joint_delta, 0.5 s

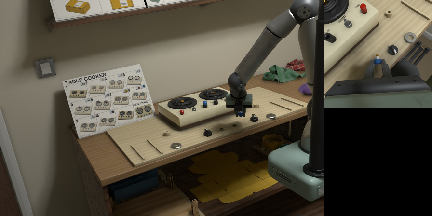R joints -51 6 -11 137 -46 42 120, 369 132 66, 37 -35 -86, -68 -73 0, 20. Torso joints 462. Base. Camera -777 1033 690, 85 -38 -36, -45 -89 -11

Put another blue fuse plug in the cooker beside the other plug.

R631505486388854512070480 B500500500
